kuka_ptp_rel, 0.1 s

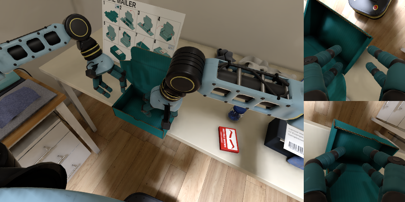R joints 85 11 -83 105 77 -81 -12, 387 106 903, 14 29 -95, -29 93 24, 30, tips 18 -23 131, 19 23 131, -19 23 131, -19 -23 131. L joints 73 75 -71 106 110 -86 -38, 427 279 897, -8 -41 -91, -40 85 -35, 45, tips 18 31 131, 19 -31 131, -19 -31 131, -19 31 131. Torso joints 611. Base. Head 20 52. Camera 124 28 1304, 58 21 -79, 34 -94 0

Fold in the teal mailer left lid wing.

R: PTP_REL {A1 -0.53, A2 -1.91, A3 -0.25, A4 -3.32, A5 0.52, A6 -0.32, A7 2.31}
R: GRIP(30.7)
L: PTP_REL {A1 -0.37, A2 0.83, A3 0.17, A4 -1.83, A5 1.32, A6 0.17, A7 1.40}
L: GRIP(45.2)
